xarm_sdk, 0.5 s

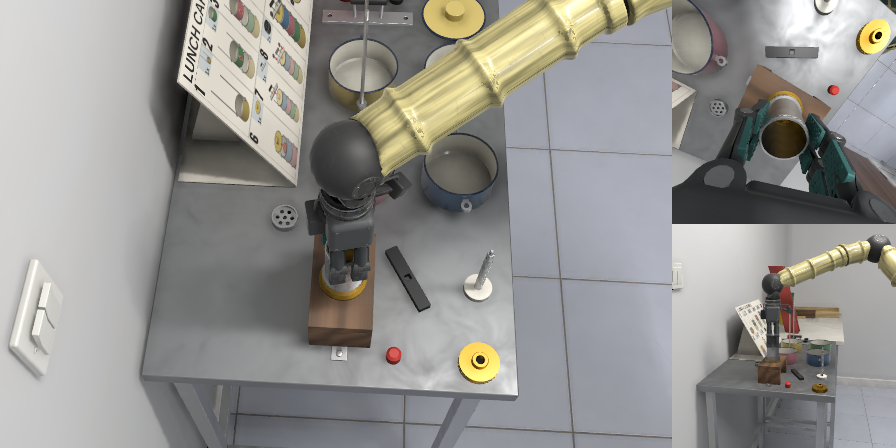R 739 -282 158, 0 0 -100, -29 96 0, 49. Base. Camera 700 206 1157, 5 -47 -88, -99 -12 1
arm.set_servo_cartesian([738.6, -281.9, 158.3, 179.9, 0.3, -163.0])
arm.set_gripper_position(369)
base.move(0.0, 0.0, 0.0)

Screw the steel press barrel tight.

arm.set_servo_cartesian([738.8, -282.4, 158.8, 180.0, 0.3, -229.7])
arm.set_gripper_position(294)
base.move(0.2, 0.0, 0.0)
